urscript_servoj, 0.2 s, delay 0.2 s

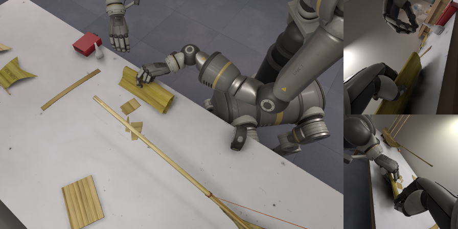R joints 65 26 -52 62 -80 71 103, 646 -77 836, -1 23 -97, -3 97 23, 0, tips 12 35 104, 18 43 106, 4 41 105, -10 42 102, -23 44 92. L joints 27 9 -49 91 -60 -66 65, 605 52 782, 57 35 -74, -79 0 -61, 0, tips 17 -40 101, 17 -52 106, 4 -44 102, -8 -36 47, -18 -35 43. Torso joints 222. Camera 578 566 1466, -8 -48 -87, -99 14 1
servoj([1.1395, 0.4488, -0.9069, 1.0783, -1.4002, 1.2447, 1.8059]) # right
rq_move(255) # right
set_thumb([0.012, 0.035, 0.104]) # right
set_index([0.018, 0.043, 0.106]) # right
set_middle([0.004, 0.041, 0.105]) # right
set_ring([-0.010, 0.042, 0.102]) # right
set_little([-0.023, 0.044, 0.092]) # right
servoj([0.4661, 0.1631, -0.8528, 1.5803, -1.0405, -1.1484, 1.1421]) # left
rq_move(255) # left
set_thumb([0.017, -0.040, 0.101]) # left
set_index([0.017, -0.052, 0.106]) # left
set_middle([0.004, -0.044, 0.102]) # left
set_ring([-0.008, -0.036, 0.047]) # left
set_little([-0.018, -0.035, 0.043]) # left
set_torso([0.222])

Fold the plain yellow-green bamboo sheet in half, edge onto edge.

servoj([1.2015, 0.2915, -0.9844, 0.9874, -1.4905, 1.1773, 1.8851]) # right
rq_move(254) # right
set_thumb([0.013, 0.038, 0.103]) # right
set_index([0.018, 0.040, 0.105]) # right
set_middle([0.003, 0.040, 0.105]) # right
set_ring([-0.010, 0.043, 0.102]) # right
set_little([-0.023, 0.045, 0.092]) # right
servoj([0.4487, 0.1457, -0.8491, 1.5680, -1.0046, -1.1372, 1.1460]) # left
set_thumb([0.019, -0.069, 0.081]) # left
set_index([0.016, -0.029, 0.096]) # left
set_middle([0.004, -0.031, 0.094]) # left
set_ring([-0.009, -0.036, 0.047]) # left
